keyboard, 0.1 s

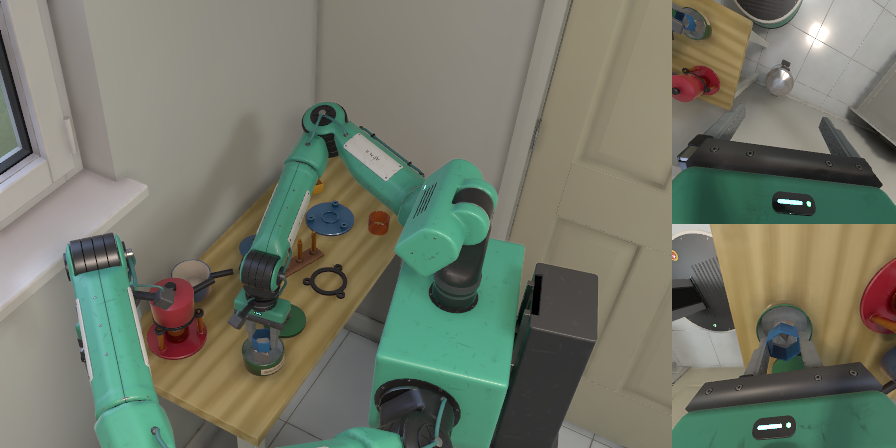R -100 1318 1088, 0 100 0, -94 0 34, 41. L -303 992 778, 0 100 0, -26 0 -97, 110. Base. Camera 2193, 3 67 74, 100 -4 0

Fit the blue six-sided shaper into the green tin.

R> f3 w1 x4
